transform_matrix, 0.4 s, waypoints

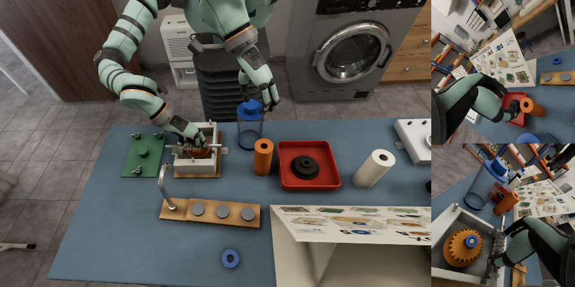R 566 -115 95, 0 0 -100, 36 93 0, 31, tips 13 10 105, 12 69 105, 5 38 53. L 578 51 252, 0 0 -100, -73 -68 0, 37, tips 12 -15 105, 18 -64 105, 3 -64 105. Base. Camera 940 7 601, -59 -9 -80, -2 99 -10
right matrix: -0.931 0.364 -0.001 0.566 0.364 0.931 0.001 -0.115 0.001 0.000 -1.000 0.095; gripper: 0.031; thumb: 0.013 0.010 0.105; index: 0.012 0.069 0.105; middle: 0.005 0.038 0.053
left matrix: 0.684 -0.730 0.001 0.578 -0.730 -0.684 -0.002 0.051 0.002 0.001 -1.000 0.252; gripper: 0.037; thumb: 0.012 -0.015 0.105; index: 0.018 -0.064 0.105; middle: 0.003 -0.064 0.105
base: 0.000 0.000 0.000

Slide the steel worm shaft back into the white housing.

right matrix: -0.931 0.365 0.000 0.566 0.365 0.931 0.000 -0.116 0.000 0.001 -1.000 0.090; gripper: 0.016; thumb: 0.013 0.021 0.104; index: 0.013 0.058 0.104
left matrix: 0.684 -0.730 0.001 0.578 -0.730 -0.684 -0.003 0.051 0.002 0.001 -1.000 0.253; thumb: 0.013 -0.014 0.105; middle: 0.003 -0.065 0.105
